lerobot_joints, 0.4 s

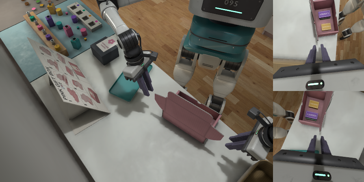R joints 75 57 -71 105 -87 82 -32, 470 -209 155, 8 32 -94, 98 -21 1, 19. L joints 87 28 -84 58 -75 89 -75, 573 152 157, -12 -32 -94, -96 27 3, 21. Torso joints 353. Base. Camera 932 -30 910, -49 -25 -84, -39 92 -5
{"right_j1.pos": 74.9, "right_j2.pos": 57.4, "right_j3.pos": -70.5, "right_j4.pos": 105.3, "right_j5.pos": -86.6, "right_j6.pos": 81.6, "right_j7.pos": -31.8, "right_grip.pos": 15, "left_j1.pos": 87.3, "left_j2.pos": 27.6, "left_j3.pos": -83.8, "left_j4.pos": 57.7, "left_j5.pos": -74.9, "left_j6.pos": 89.4, "left_j7.pos": -75.1, "left_grip.pos": 16, "t1.pos": 353.1, "forward.pos": 0.0, "left.pos": 0.0, "turn_left.pos": 0.0}

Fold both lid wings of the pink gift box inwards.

{"right_j1.pos": 76.2, "right_j2.pos": 56.7, "right_j3.pos": -71.9, "right_j4.pos": 103.6, "right_j5.pos": -85.0, "right_j6.pos": 81.1, "right_j7.pos": -29.4, "right_grip.pos": 15, "left_j1.pos": 87.2, "left_j2.pos": 27.7, "left_j3.pos": -83.8, "left_j4.pos": 58.0, "left_j5.pos": -74.9, "left_j6.pos": 89.3, "left_j7.pos": -74.9, "left_grip.pos": 16, "t1.pos": 353.4, "forward.pos": -0.1, "left.pos": 0.0, "turn_left.pos": 0.0}
